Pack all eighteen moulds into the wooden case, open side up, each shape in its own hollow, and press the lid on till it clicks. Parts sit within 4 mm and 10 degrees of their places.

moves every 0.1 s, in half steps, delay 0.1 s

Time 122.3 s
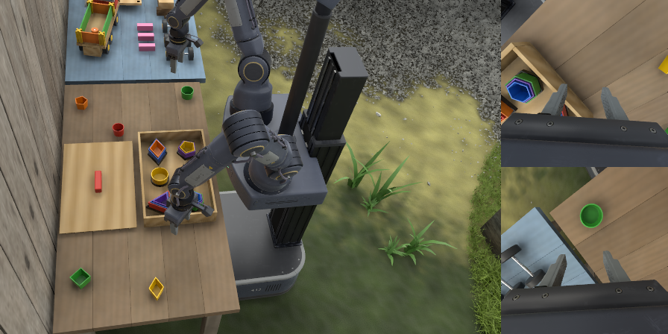C552 R472831617500600500470500405059e510706600 L491840440500600501449501414055e527712432

L473504398499518502500
L472506400500518500500
L473506398498518499500
L475508399497518501500
L474512406499516502500
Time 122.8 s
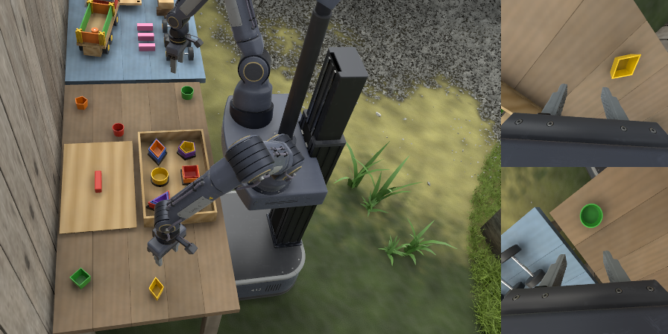C552 R472831616500600500470500405059e510706600 L483842413500600500435501424055e530720420

L477516414500514500500
L483518434500512500500
L490516460499508502500
L496510480
hold
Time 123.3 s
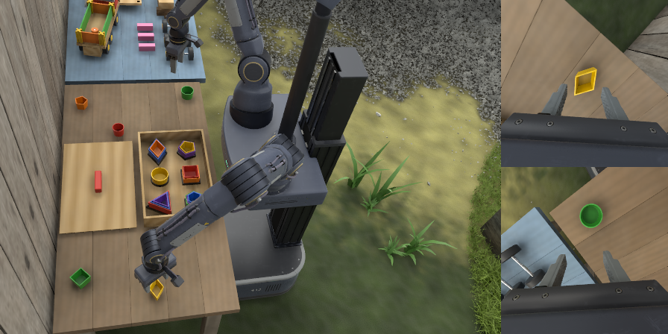C552 R472831616500600500470500405059e510706600 L478846395500600501428500431055e529729411

hold
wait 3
L501498503
hold
hold
hold
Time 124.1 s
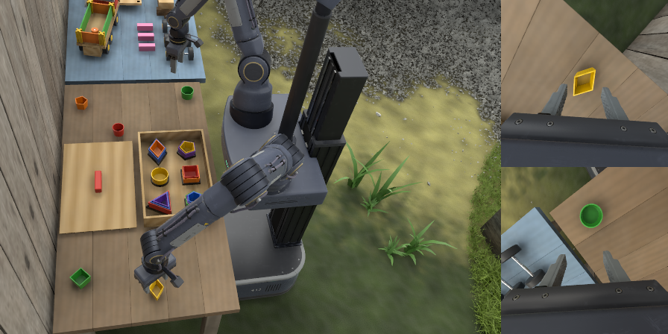C552 R472831616500600500470500405059e510706600 L478846395500600500428500431055e529730411

L502514501
L504530502
L504532502
L502524501
L502516501
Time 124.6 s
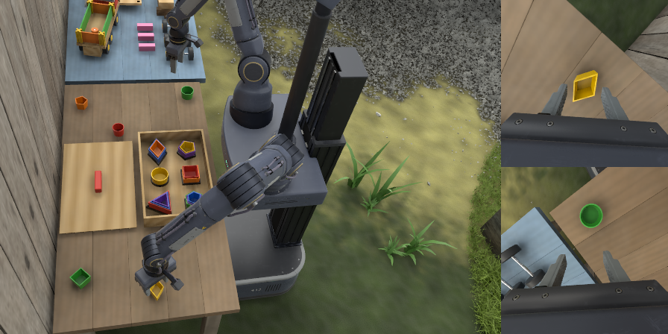C552 R472831616500600500470500405059e510706600 L479852395500600500428500431055e527733410

L503508499
hold
hold
L500498500500502500479
hold
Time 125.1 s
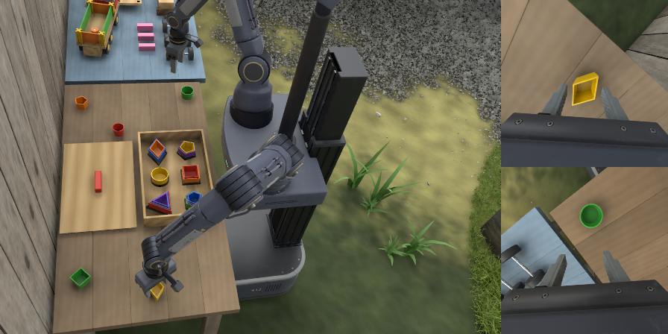C552 R472831616500600500470500405059e510706600 L479854395500600500427500431055e526734409

hold
hold
hold
hold
L503494504
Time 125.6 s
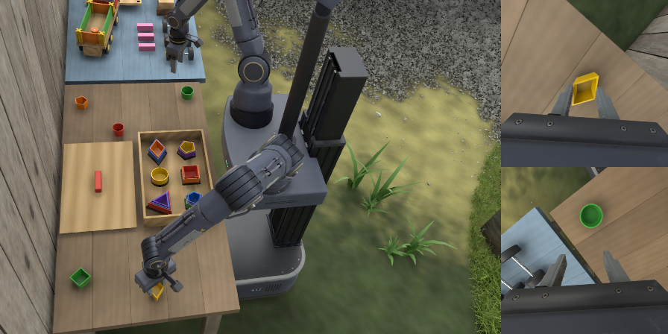C552 R472831616500600500470500405059e510706600 L478854395500600500427500432037e526734409

L501472512
L499450526
L495442557
L491450584
L490462599
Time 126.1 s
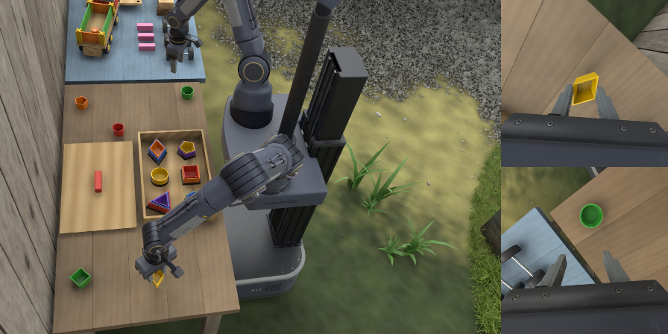C552 R472831616500600500470500405059e510706600 L477843406500600500427500432037e528725416

L489470606500498500500
L489476606
L490480604
L490484608
L489486606
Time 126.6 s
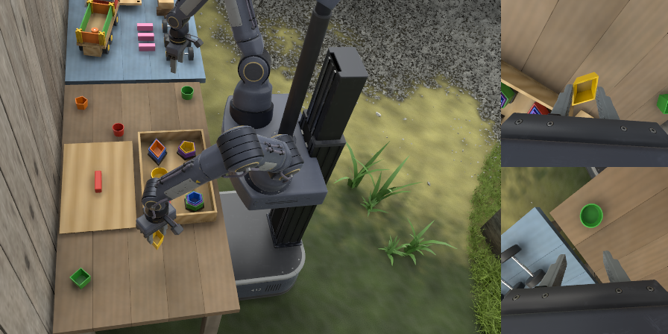C552 R472831616500600500470500405059e510706600 L474837432500600500428500431037e525718425

L488488608
L489490606
L490492604e468500540
L491494607
L490494608
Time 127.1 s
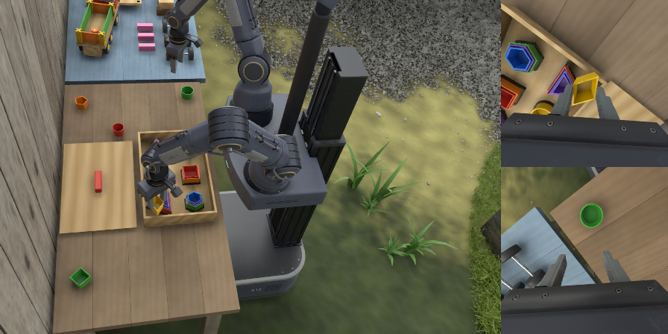C552 R472831617500600500470500405059e510706600 L471835461500600500428500431037e517716437

L489496606
L490498604
L489498606
L489500606
L488502608
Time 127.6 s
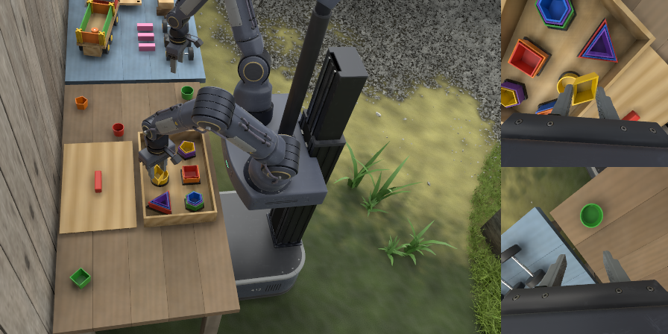C552 R472831617500600500470500405059e510706600 L468834490500600500428500431037e507717453

L489504606
L489506606
L491512602
L490516591
L495518566
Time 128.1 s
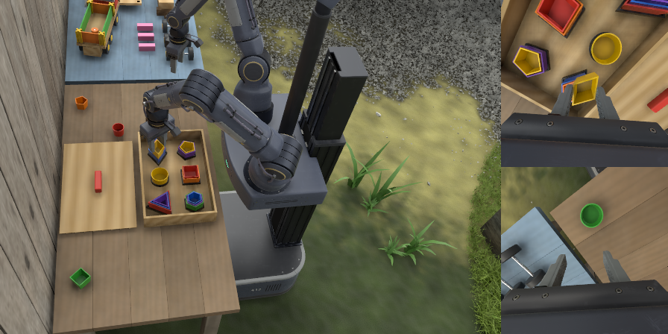C552 R472831617500600500470500405059e510706600 L465837519500600500428500431037e499722473

L498520541
L499512520
hold
L501498498
hold
hold
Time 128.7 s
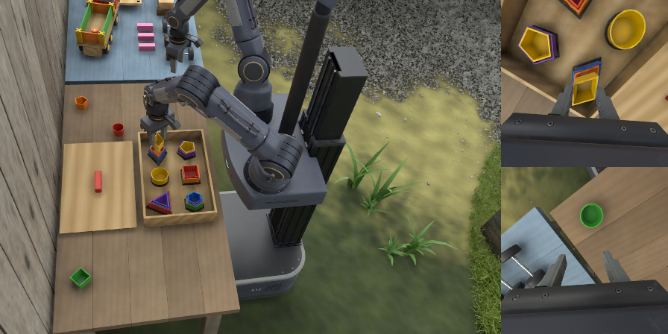C552 R472831617500600500470500405059e510706600 L464840527500600500428500431037e496726481

hold
hold
L502500496500498500500
hold
L504498497500500500500
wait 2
L501518498
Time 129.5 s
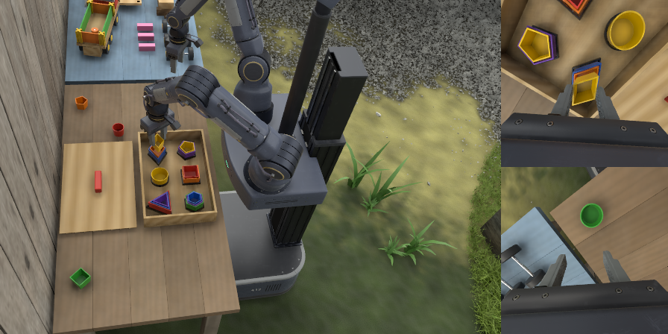C552 R472831617500600500470500405059e510706600 L464840526500600500428500431037e496726481

L501538498
L501540498
L501528498
L501518498
L503510499500498500510
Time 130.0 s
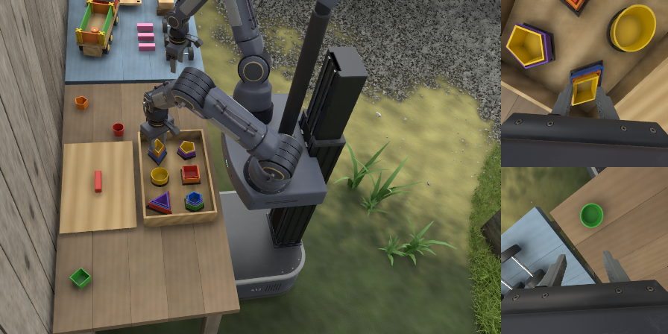C552 R472831617500600500470500405059e510706600 L464848526500600500428500431037e493731483

L503504499500498500508
hold
L501498498
hold
hold
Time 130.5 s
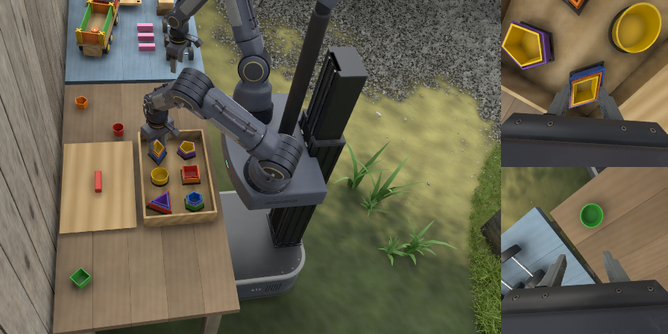C552 R472831617500600500470500405059e510706600 L464850526500600500429500430045e493732484

hold
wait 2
L499480488500500500515
L493464472
L484464441500498500500
L474474415
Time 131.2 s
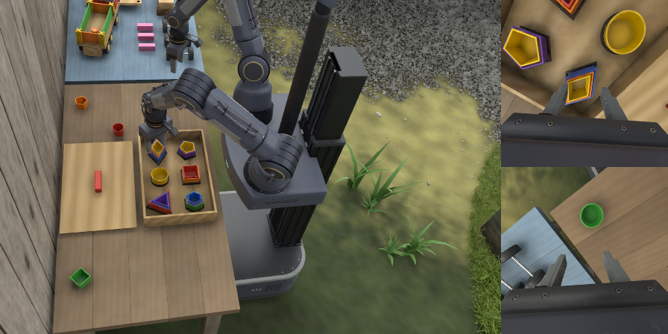C552 R472831617500600500470500405059e510706600 L462845522500600500429500430060e494729481

L470482401500496500500e504492422
L470486397
L469490399500496500500
L471494399
L470494397500496500500
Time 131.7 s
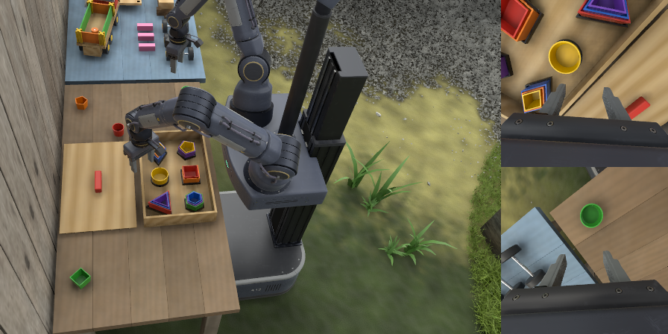C552 R472831617500600500470500405059e510706600 L453841496500600500431500428060e496727461

L470496397
L469496399499496502500
L470498397499496502500
L470498401
L467500398500496500500
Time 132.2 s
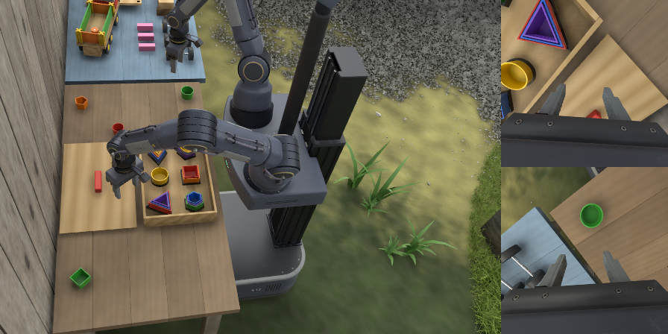C552 R472831617500600500470500405059e510706600 L445840468500600500433500426060e498729446

L467500398
L468502396500496500500
L470502397
L471502399499496502500
L469504399
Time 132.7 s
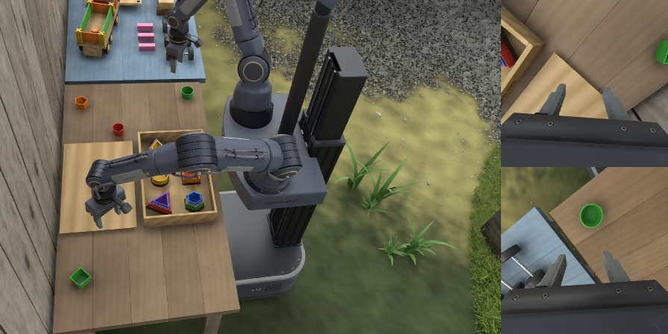C552 R472831617500600500470500405059e510706600 L436841440500600500435501424060e499736433

L468506396500496500500
L469508399500496500500
L469508399
L470508406499496502500
L473512412
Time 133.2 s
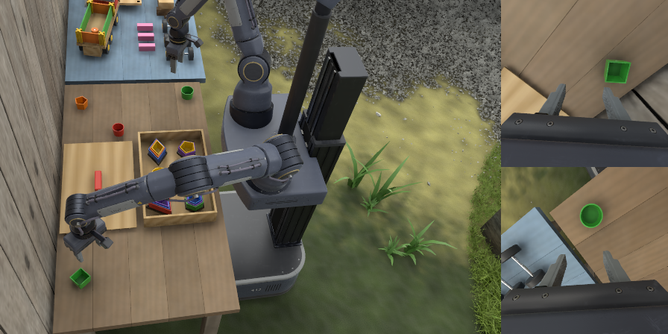C552 R472831616500600500470500405059e510706600 L426843413500600501438501422060e497750425

L480514431
L485514453497498501500
L492506479
hold
L502498501500500500500
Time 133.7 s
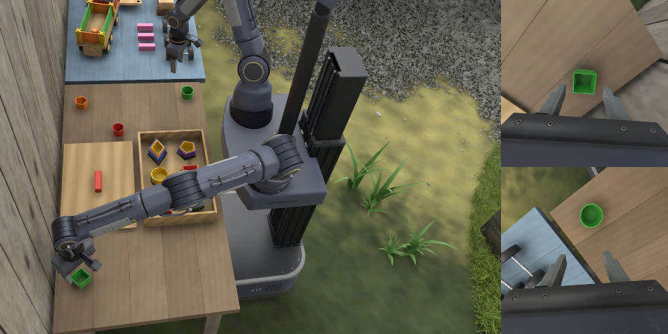C552 R472831616500600500470500405059e510706600 L422846399500600500439500420060e493764424

hold
hold
hold
hold
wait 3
L504514502
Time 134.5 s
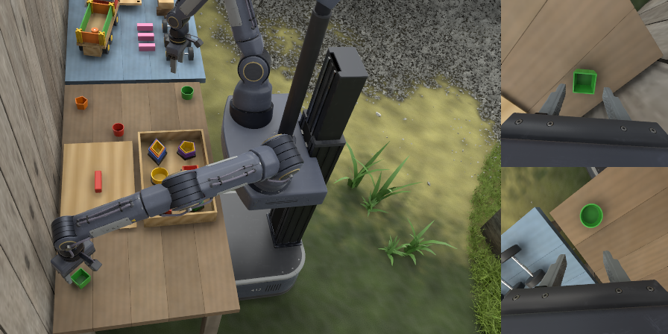C552 R472831616500600500470500405059e510706600 L422846399500600500439500420060e493765424

L504530502
L502532501
L502524501
L504516502
L503508499
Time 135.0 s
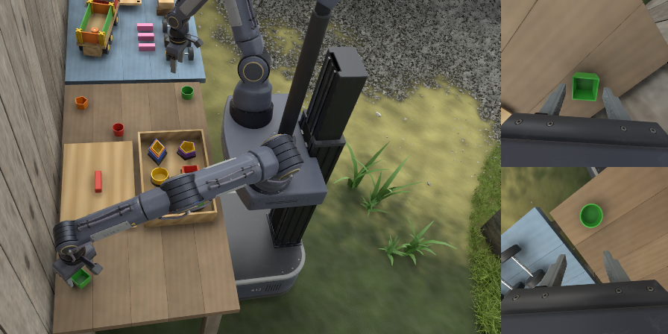C552 R472831616500600500470500405059e510706600 L422853400500600500439500420060e492768425

hold
hold
L502498501499500502479
hold
L502498501500500500500
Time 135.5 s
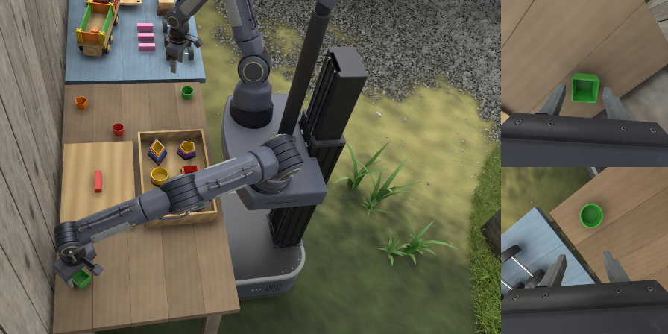C552 R472831616500600500470500405059e510706600 L422854400499600500439499420060e492769424

hold
hold
hold
L504496502
L509476509500498500500
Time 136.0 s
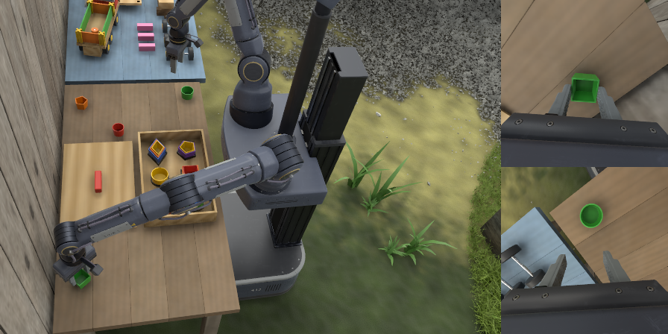C552 R472831616500600500470500405059e510706600 L422854400500600500439500420042e492769425

L517456519500494500500
L532448544500490500500
L549456568500486500500e536404495
L558464579500482500500
L561470585500480500500
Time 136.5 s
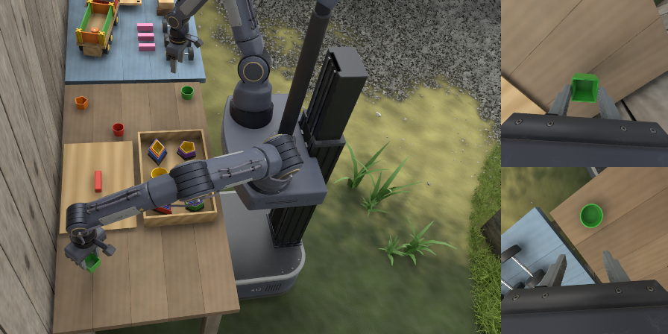C552 R472831616500600500470500405059e510706600 L432843413499600499448499414042e500746424

L561476585503480499500
L561480585503482499500
L561482585501482498500
L563484586501480498500
L563486586501480498500
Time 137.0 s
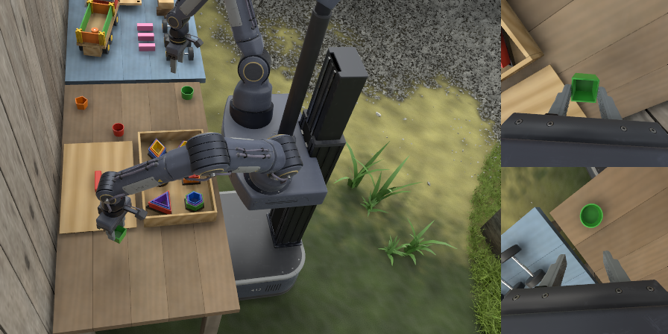C552 R472831617500600500470500405059e510706600 L448837436499600500465500406042e508728431

L561486585501480498500
L561488585500480500500
L563490586500480500500
L561492585500480500500
L561492585501480498500
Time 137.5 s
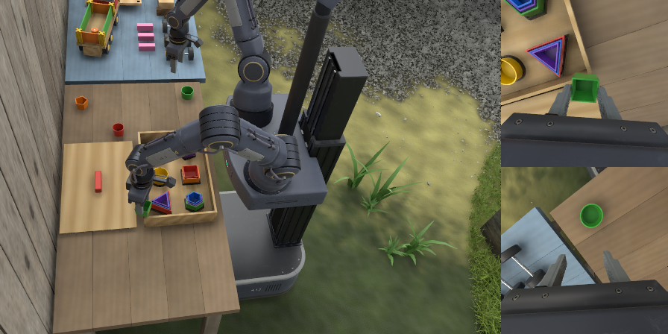C552 R472831617500600500470500405059e510706600 L463835457499600499481499402042e512718440

L561494585503482499500
L562496587502480501500
L562498587500480500500
L560498582500480500500
L561502585500480500500
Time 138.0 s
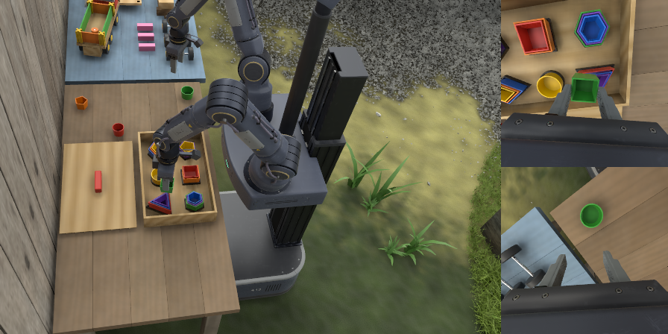C552 R472831617500600500470500405059e510706600 L481834482499600500502500400042e515709458

L562506583501480498500
L560514582501480498500
L554520572502482501500
L538524551502488501500
L522524528500494500500
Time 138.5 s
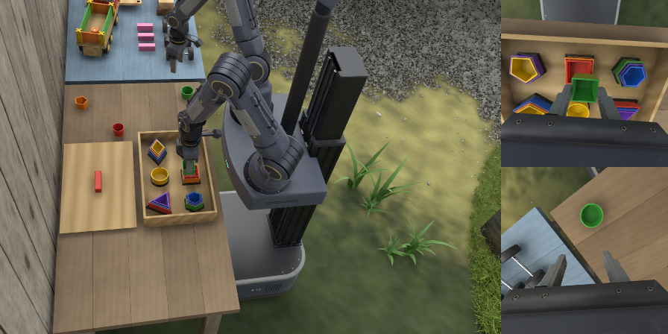C552 R472831617500600500470500405059e510706600 L494837501499600500517500401042e516708474

L512516512
hold
hold
hold
hold
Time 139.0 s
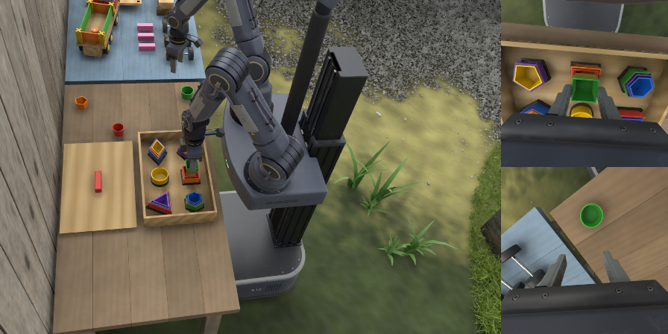C552 R472831617500600500470500405059e510706600 L496840504500600499519500402042e514709481

hold
L501500498
L502500496
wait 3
L501518498
L499536497
L499540497502498501500
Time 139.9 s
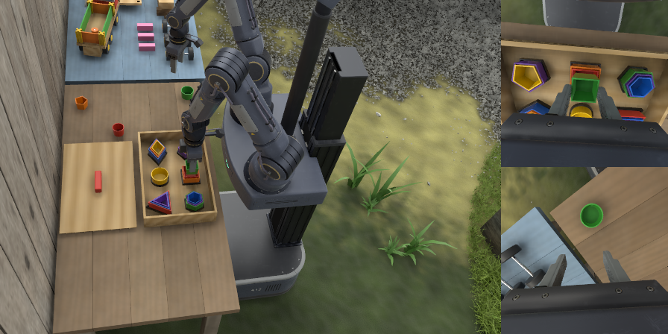C552 R472831617500600500470500405059e510706600 L496842504500600500519500402042e513710482

L501530498
L503520499500500500500
L503510499500500500510
L501504498500500500508
hold
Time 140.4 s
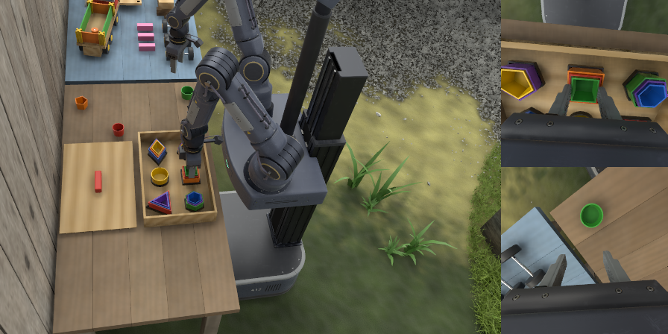C552 R472831617500600500470500405059e510706600 L495849503500600500519500402042e508715487

hold
hold
hold
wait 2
R518516486499494502510 L503480488
R537534473499490502500 L507460472
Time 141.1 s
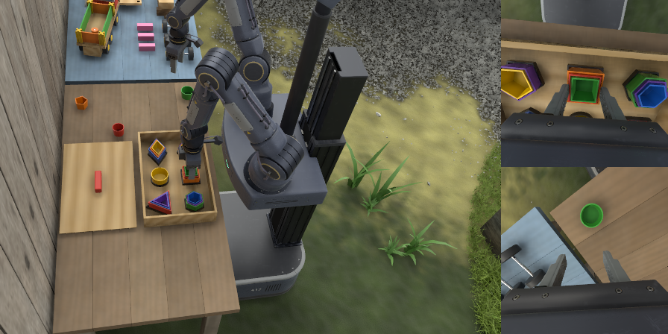C552 R472832617500600500470500404059e510706600 L495849503500600500519500402050e509714485

R549548463500488500500 L512452442e534464421
R549554462500486500500 L519458414
R539548470500488500500 L520464399
R527534482 L521470397
R513516491500498500500 L521474395
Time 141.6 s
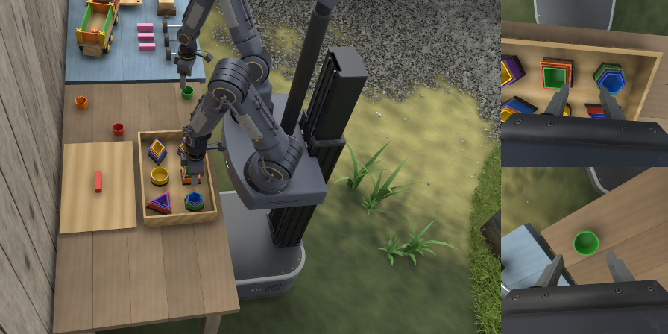C552 R483845608500600500481500402069e502711601 L499838484500600500519500402050e520706462

L522474393
L522476393
L521480395
L521484399
L519486405
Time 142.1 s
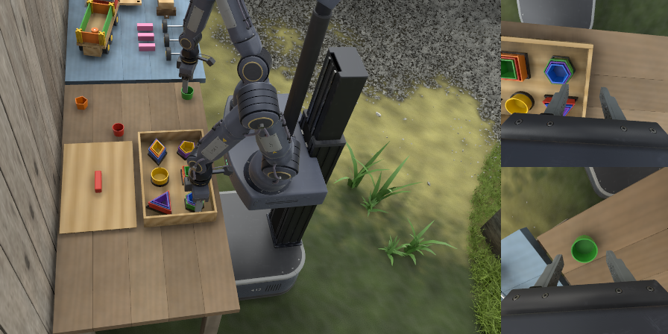C552 R484846607500600500481500402069e501711601 L504833458500600500519501402050e535703445

L515492427
L510498447
L506500474
L502500492
hold
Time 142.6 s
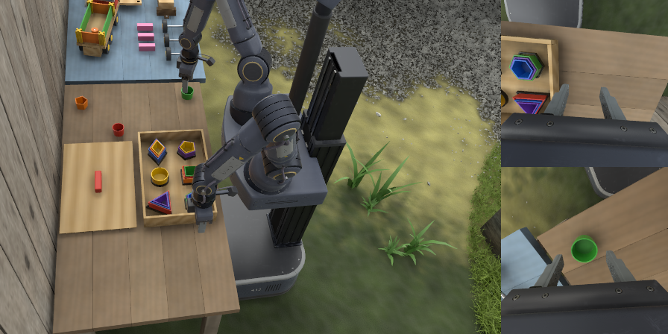C552 R484846607500600500481500402069e501711601 L507831440500600500519500402050e543703438

hold
hold
R502516501
R502532501
R500534500
R502526501
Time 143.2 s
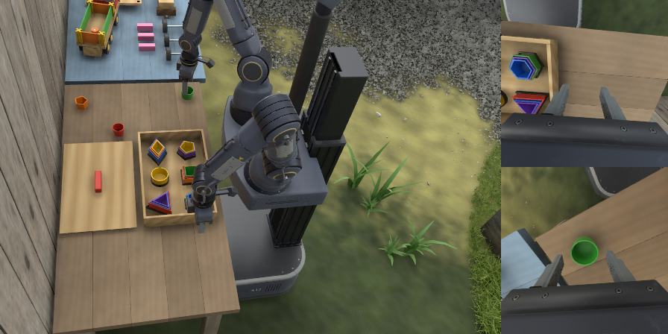C552 R484850608500600499481500402069e498714602 L507831440500600500519500402050e543703438

R503514499
R503508499
hold
hold
R500498500502500501478
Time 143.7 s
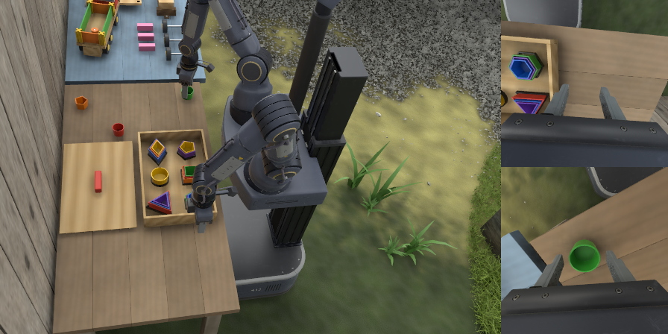C552 R484854607500600500481500402069e494718604 L507831440500600500519500402050e543703438

hold
hold
hold
hold
hold
